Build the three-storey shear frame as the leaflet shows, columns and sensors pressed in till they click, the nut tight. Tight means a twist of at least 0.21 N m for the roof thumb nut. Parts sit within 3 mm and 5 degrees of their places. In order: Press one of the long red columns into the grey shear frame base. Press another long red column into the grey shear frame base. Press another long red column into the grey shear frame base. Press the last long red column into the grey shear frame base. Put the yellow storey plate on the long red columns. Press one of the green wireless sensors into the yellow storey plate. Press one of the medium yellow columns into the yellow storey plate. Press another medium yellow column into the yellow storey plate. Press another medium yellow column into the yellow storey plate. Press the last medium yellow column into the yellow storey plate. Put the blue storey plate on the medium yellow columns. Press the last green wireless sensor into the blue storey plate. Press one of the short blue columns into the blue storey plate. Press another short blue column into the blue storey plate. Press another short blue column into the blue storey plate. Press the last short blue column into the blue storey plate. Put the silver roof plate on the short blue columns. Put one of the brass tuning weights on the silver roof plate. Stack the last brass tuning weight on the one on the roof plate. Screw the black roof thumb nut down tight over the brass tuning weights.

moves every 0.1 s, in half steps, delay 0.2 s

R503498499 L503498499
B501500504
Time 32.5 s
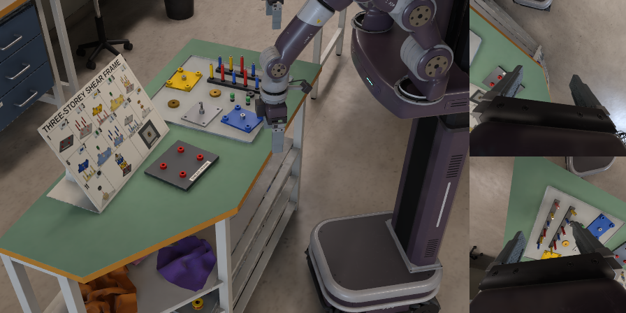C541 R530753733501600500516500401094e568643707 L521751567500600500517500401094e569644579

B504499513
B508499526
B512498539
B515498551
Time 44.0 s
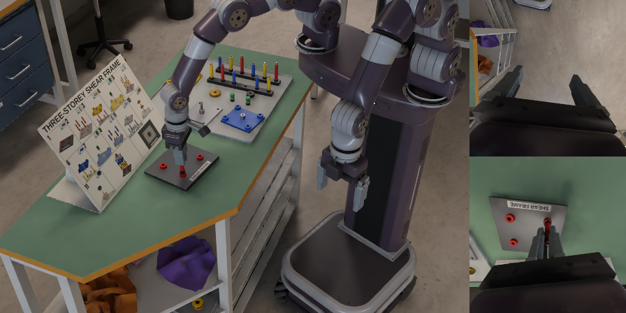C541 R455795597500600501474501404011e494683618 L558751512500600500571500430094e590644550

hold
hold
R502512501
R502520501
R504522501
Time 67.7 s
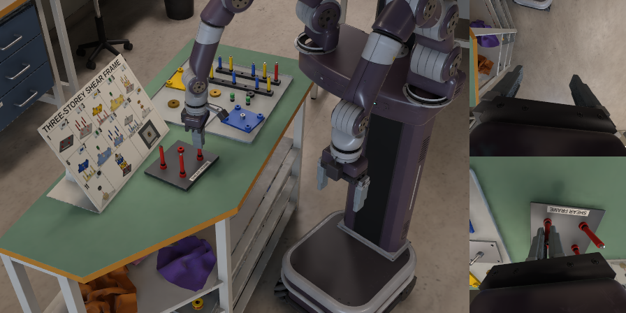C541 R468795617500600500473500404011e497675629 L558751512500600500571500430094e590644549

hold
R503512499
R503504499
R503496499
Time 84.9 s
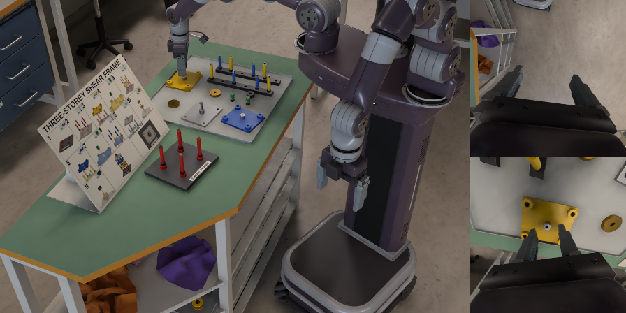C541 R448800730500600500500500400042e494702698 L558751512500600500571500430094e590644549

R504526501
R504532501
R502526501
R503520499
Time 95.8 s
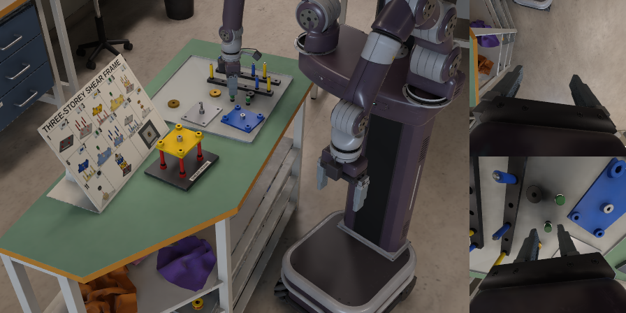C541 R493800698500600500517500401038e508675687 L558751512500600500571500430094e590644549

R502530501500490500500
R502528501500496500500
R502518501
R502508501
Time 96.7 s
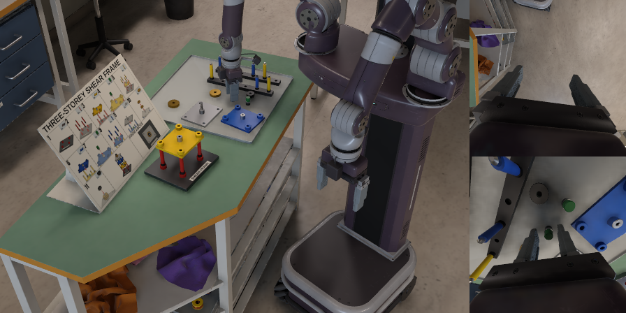C541 R493807698500600500530500405038e506681689 L558751512500600500571500430094e590644549

hold
hold
hold
R501474498
R496452488501502503500
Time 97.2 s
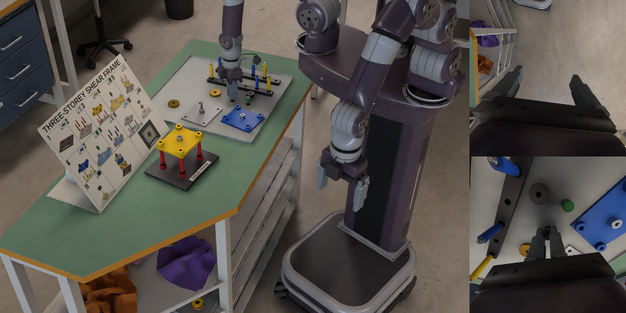C541 R493807698501600500530500405014e506681688 L558751512500600500571500430094e590644549

R482446457501508503500
R471452423500514500500
R461458405498518499500
R458462399498518499500
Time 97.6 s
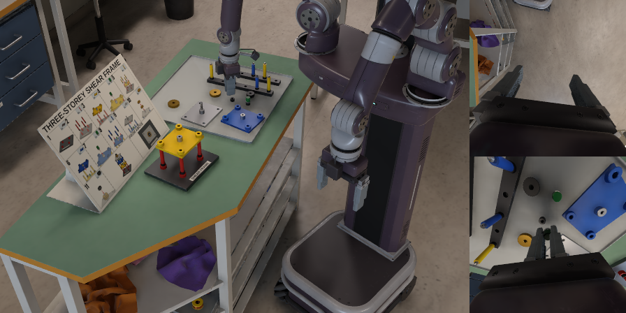C541 R490798692499600501526501403014e507674684 L558751512500600500571500430094e590644549

R461462398496518499500
R460460400496520500500
R462460401497520501500
R461460398497518501500
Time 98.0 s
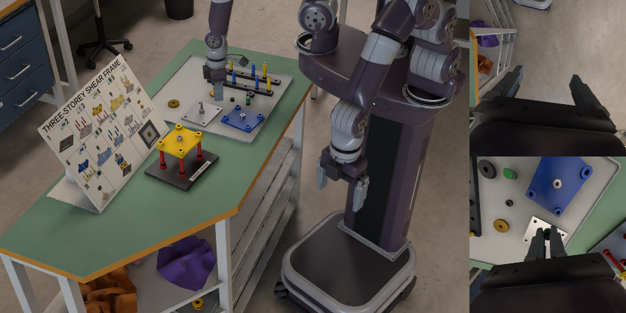C541 R481790672500600501513501401014e503667668 L558751512500600500571500430094e590644549

R459460397497518501500
R458460399496518499500
R460462400496518499500
R459464397497520501500
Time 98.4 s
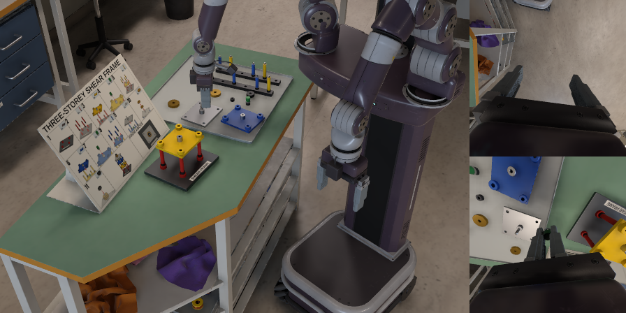C541 R472782651500600501499501400014e503662653 L558751512500600500571500430094e590644549

R460472396497520501500
R460478396498520499500
R461486405498518499500
R465490415497516501500
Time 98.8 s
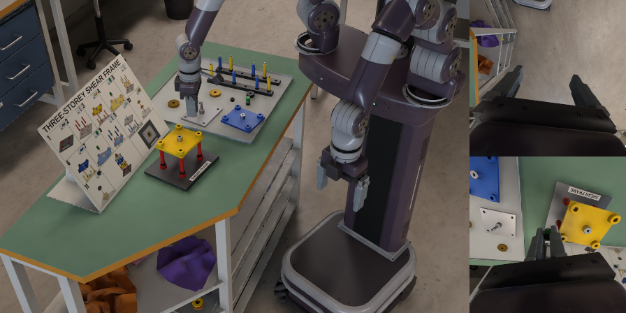C541 R462776630500600501485501401014e502661641 L558751512500600500571500430094e590644549

R474494433497512501500
R482496455497508501500
R491498478
hold
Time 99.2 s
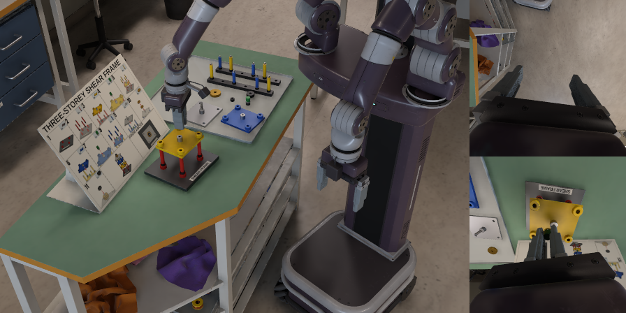C541 R455774614500600501475501403014e500665632 L558751512500600500571500430094e590644549

R503498499500502500500
hold
R502498501500500500500
hold
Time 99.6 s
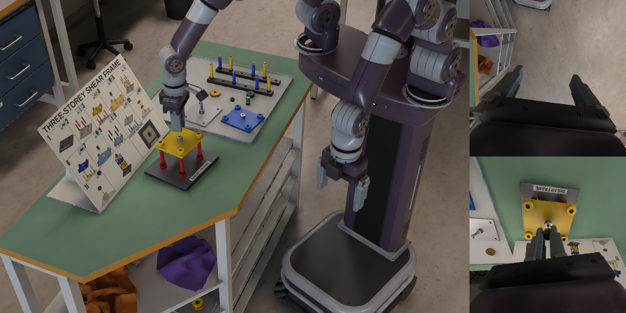C541 R454774612500600500473500404014e499667630 L558751512500600500571500430094e590644549

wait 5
R502508501
R504520500
R504522500
R502516501
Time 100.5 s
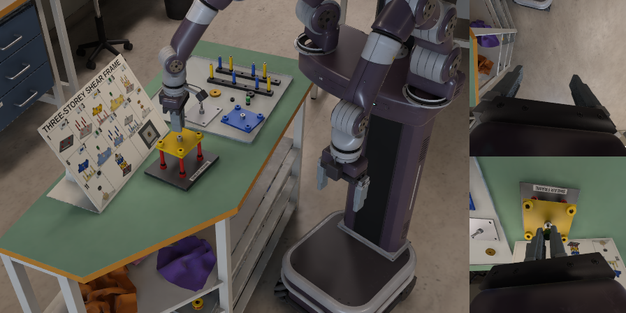C541 R454775612500600500473500404014e499667630 L558751512500600500571500430094e590644549

R502512501
R502512501
R502508501
hold
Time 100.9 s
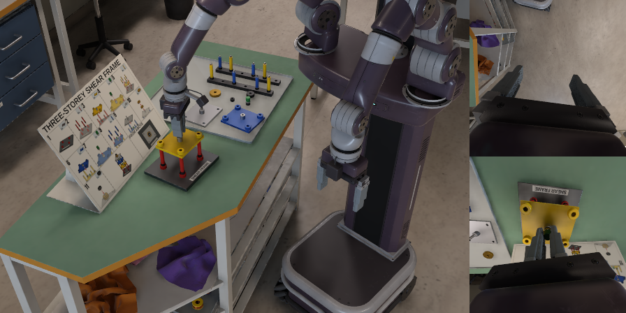C541 R454779612500600500473500404014e498670629 L558751512500600500571500430094e590644549

hold
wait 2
R502510501
R502516501
R504518501
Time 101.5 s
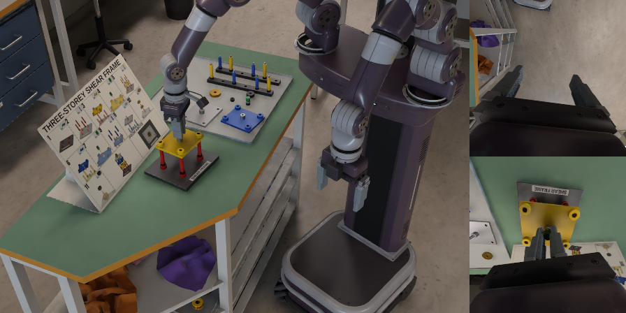C541 R454780612500600500473500404014e497671629 L558751512500600500571500430094e590644549

hold
R504508500
R504502500
R504494500
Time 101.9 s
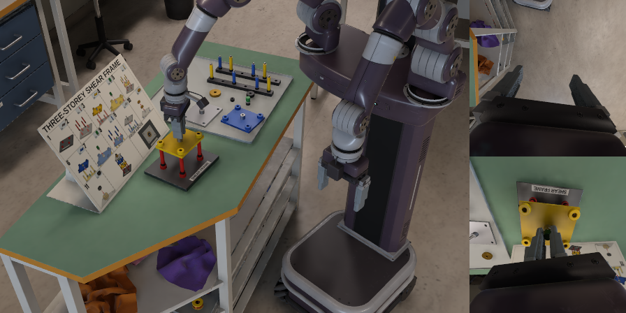C541 R454781612499600500473500404014e497671629 L559751512500600500571500430094e590644549

R504490500
R504488500
R504490501
hold
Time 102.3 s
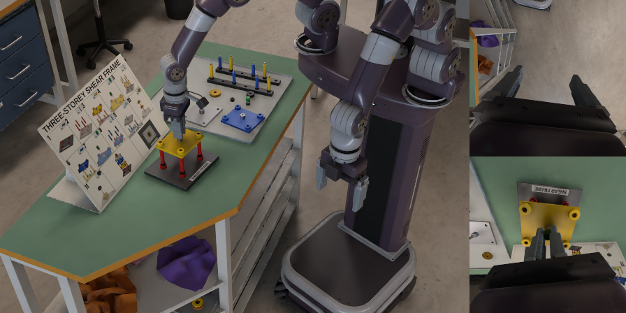C541 R454780612500600500473500404014e497670629 L558751512500600500571500430094e590644549

hold
hold
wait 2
R503500499
R503504499500500500524
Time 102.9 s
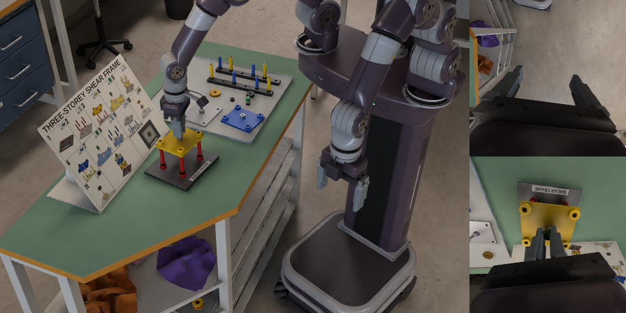C541 R454780612500600500473500404014e498670629 L558751512500600500571500430094e590644549

hold
hold
hold
hold
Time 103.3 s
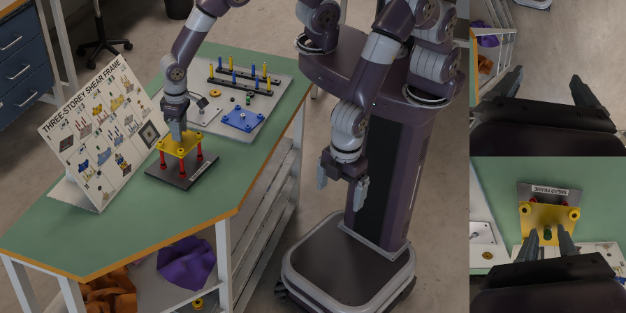C541 R454780612500600500473500404038e497671629 L558751512500600500571500430094e590644549

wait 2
R505474504
R510454512
R530458539
R550476567e532462540 Le498500499
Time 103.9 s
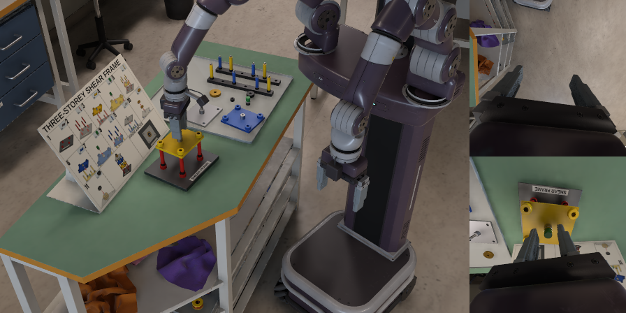C541 R454777612500600500473500404038e498669629 L558751512500600500571500430094e590644549

R563494585
R565506590
R567512591
R567512591
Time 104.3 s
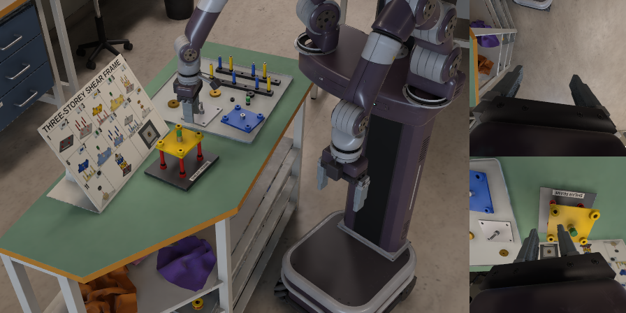C541 R465773626499600500473499404038e505660637 L558751512500600500571500430094e590644549

R566514593
R566514593
R568514593
R567512591
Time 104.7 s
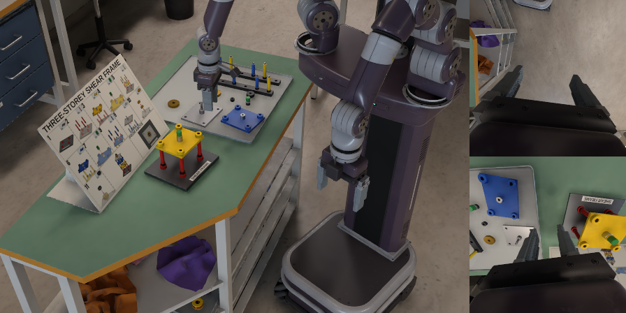C541 R479776645500600499473499404038e509656647 L558751512500600500571500430094e590644549

R567512591
R567514591
R569514591
R570514594
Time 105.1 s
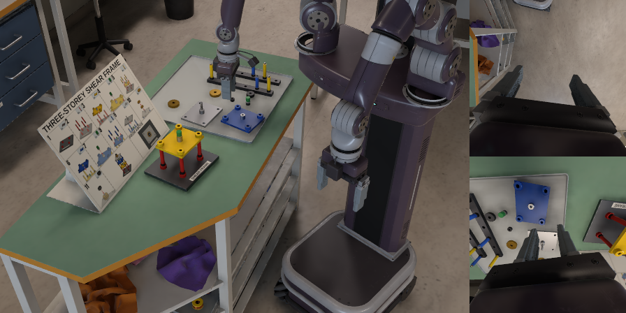C541 R493779663500600499473499404038e514655659 L558751512500600500571500430094e590644549

R568512593
R568512593
R570512594
R570514594
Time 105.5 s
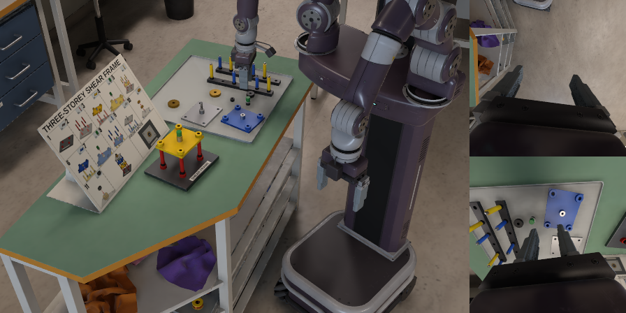C541 R507782682499600499473499404038e519656673 L558751512500600500571500430094e590644549

R566514586
R560512575
R547508558
R532504540
